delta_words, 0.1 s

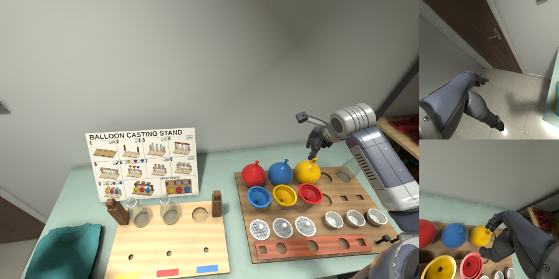R 363 491 439, -4 100 -8, 40 8 91, 45, tips 15 17 124, 24 77 125, 6 77 125, -10 41 66, -21 39 60. L -693 301 -44, 1 100 0, 87 0 -49, 96, tips 15 12 123, 21 -106 124, 4 -106 125, -13 -107 122, -28 -104 102. Base. Camera 1546, 0 70 71, 100 0 0

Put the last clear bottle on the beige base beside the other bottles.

R right 53 down 2 away 11 tipaway 1 cw 5 tipright 1 open 1t500500500i500500500m500500500r500500499l499500500
